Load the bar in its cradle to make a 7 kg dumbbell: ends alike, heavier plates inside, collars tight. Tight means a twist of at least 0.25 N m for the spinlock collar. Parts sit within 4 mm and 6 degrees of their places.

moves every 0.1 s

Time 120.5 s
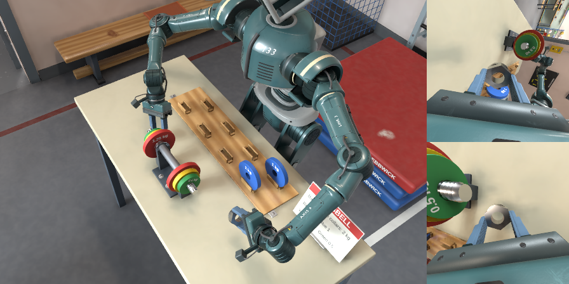C550 R449788503506588453424535555048e449736604 L517771405453551572472414543048e593713412

R498488499478502486500 L482496512519492494500
R497488501478502486500 L482496512518493494500
R496488501478502485500 L482497512519493493500
R495488501479501485500 L482497511519494493500
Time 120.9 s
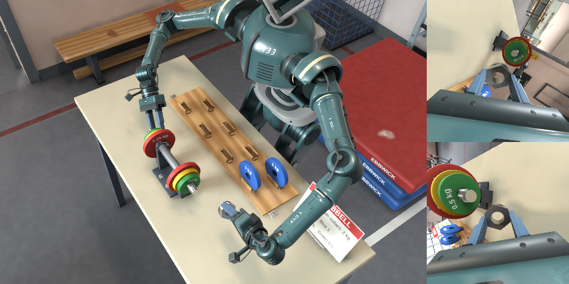C550 R447783503520566427437565541048e455739616 L509770410449535579460409514048e586717412

R495489502479500485500 L483497511519495493500
R494489502479500484500 L482497511519495493500
R494488502479499484500 L483497512519496492500
R494487502479498484500 L483497511520497492500
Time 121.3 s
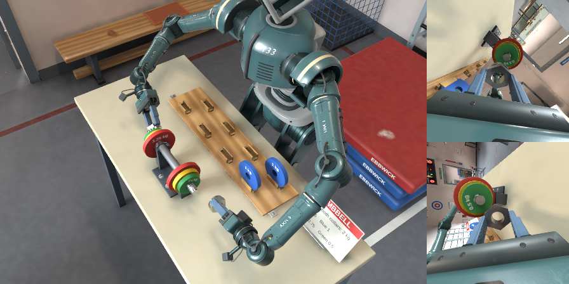C550 R444779504532535412454587518048e461748619 L501769415446518583450414486048e580722412

R493487502479498484500 L483497510519498493500e481508503
R493488501481498484500 L485497509517499494500e482508503
R494489501484498487500 L488496508513499495500
R496491500488498490500 L491498506510500496500
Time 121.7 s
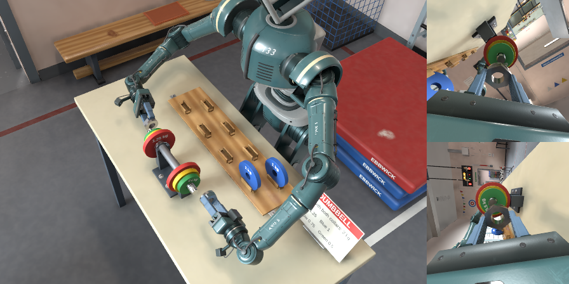C550 R442775505538506408472596495048e465758614 L496768419446504584443425467048e573725413

R498494500492499494500 L494498504506500497500
R499497500 L497499502503500499500
hold
hold
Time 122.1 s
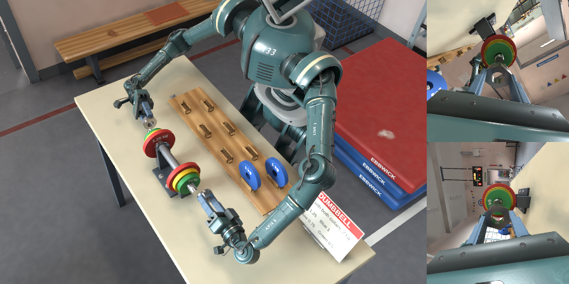C550 R441773505539495408479597485048e466760612 L493767420446499584441429461048e571727414

hold
hold
R499498490500499501500 L493504504
R498497481501499501500 L486508507499500499500
R499497478 L483509509
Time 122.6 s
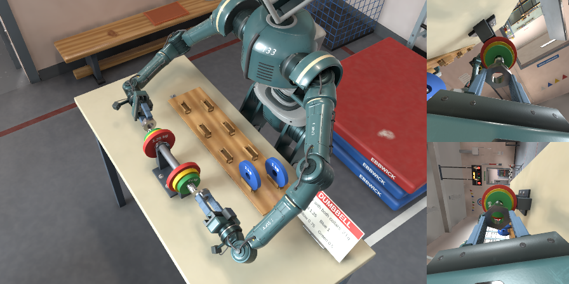C550 R440772501540496408478597486048e465760608 L490769421446500584441429461048e569728414

R500498483501500500500 L487506509
R503499488 L491503509
R503499492 L495500507499500501500
R503499496503500496500 L498499504497500505500
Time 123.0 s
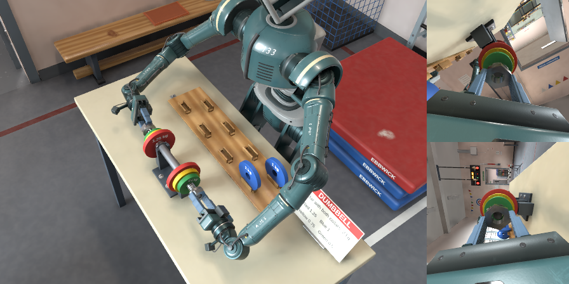C550 R441772495540497409478597487048e464761604 L486771425446500584441429462048e566729415

R501500498507501490500 L500500502494500510500
R501499499512501483500 L500500501489500518500
R501499499516501477500 L500500501484500525500
R501499498520501472500 L500500502478500535500
